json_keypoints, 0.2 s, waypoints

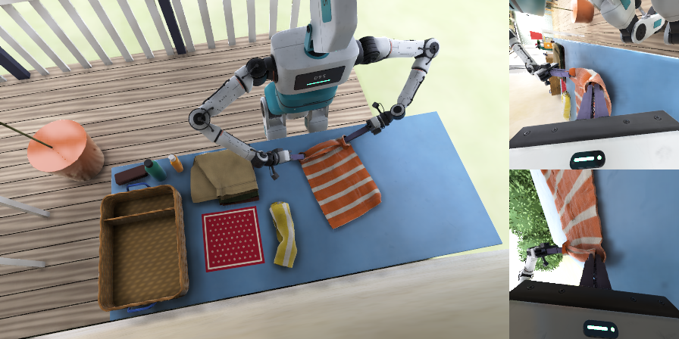R 337 -93 37, -11 82 -57, -27 -57 -77, 3. L 299 154 39, 11 -87 -49, -22 46 -86, 3. Base. Camera 850 -400 1296, -37 6 -93, 22 98 -3
{"right": {"points": [350.9, -190.8, 104.7, 340.5, -86.2, 45.6, 334.4, -99.4, 27.8]}, "left": {"points": [286.6, 257.8, 97.3, 296.8, 159.3, 28.5, 302.1, 148.6, 48.6]}, "base": [0.0, 0.0, 0.000]}

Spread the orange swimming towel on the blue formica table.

{"right": {"points": [351.0, -194.0, 104.6, 341.4, -90.5, 43.8, 336.0, -102.0, 28.4]}, "left": {"points": [286.3, 260.8, 96.5, 294.5, 166.5, 20.3, 303.3, 148.6, 53.1]}, "base": [0.0, -0.1, 0.000]}
